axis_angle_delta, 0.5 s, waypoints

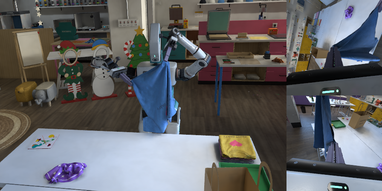R 499 -107 1135, 42 77 -48, 88 -47 4, 3. L 508 145 1310, 81 -13 -57, -56 -47 -68, 3. Base. Camera 2229 408 1725, -91 -22 -35, -22 97 -4

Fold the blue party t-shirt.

right position: -1.3 -1.3 2.4; rotation: -0.81 -0.52 0.29 11.7; gripper: 0.6
left position: -1.7 1.0 -1.1; rotation: 0.05 0.06 -1.00 6.3; gripper: 0.4
base: 0.0 0.0 0.0
